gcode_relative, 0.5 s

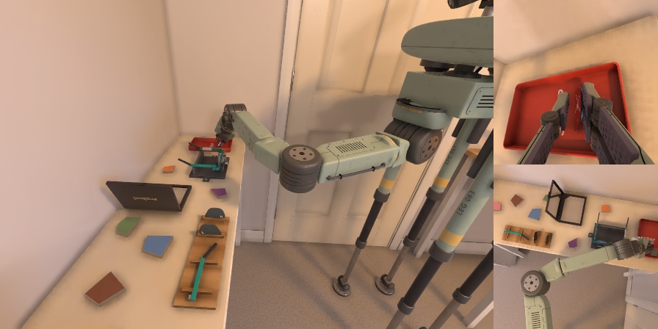R 766 -423 41, 22 -69 -69, -89 15 -43, 16. Base. Camera 772 536 440, -12 -87 -48, -99 12 3

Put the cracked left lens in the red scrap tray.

G91 G1 X2.2 Y47.6 Z63.4 A0.3 B6.1 C0.1 S16.0
